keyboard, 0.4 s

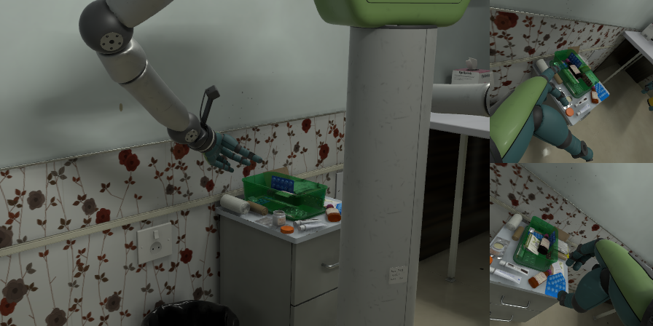R 308 382 1622, -15 96 26, -46 -30 84, 44, tips 15 17 124, 23 76 125, 6 76 125, -10 40 66, -21 39 60. L 17 380 1510, 87 48 13, 25 -20 -95, 96, tips 15 12 123, 26 -144 96, 4 -81 125, -18 -145 97, -28 -104 102. Camera 607, 0 25 97, 100 -1 0

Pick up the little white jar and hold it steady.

R> a59 f29 w3 k4 q2 l2 L> a1 r17 i4 q6 l21
